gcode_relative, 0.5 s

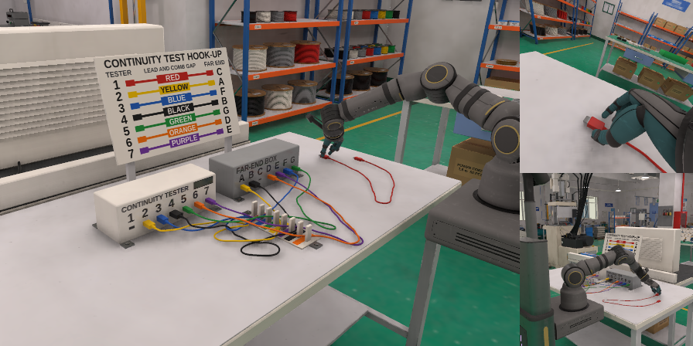R 647 -105 19, 43 -5 -90, -11 -99 0, 14, tips 13 21 104, 13 58 105, 5 36 62. Base. Camera -157 1147 525, 61 -70 -37, -74 -67 3

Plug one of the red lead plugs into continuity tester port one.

G91 G1 X-0.2 Y0.1 Z-1.4 A0.0 B0.0 C0.0 S10.2
M100 (thumb) 0.3 3.1 -0.1
M100 (index) 0.1 -5.2 -0.6
